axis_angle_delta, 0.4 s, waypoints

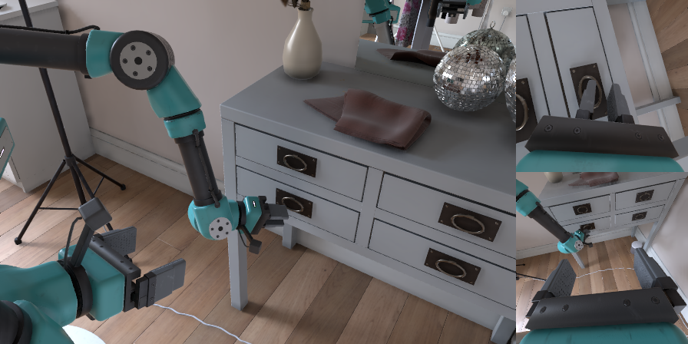R 464 -305 860, 77 55 -30, 60 -80 7, 94. L 752 54 567, 96 6 -26, -26 28 -92, 22. Camera 515 -730 1290, 18 79 -58, 97 -22 0

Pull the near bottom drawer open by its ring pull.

right position: 0.0 0.0 0.0
left position: 1.7 1.8 -0.3
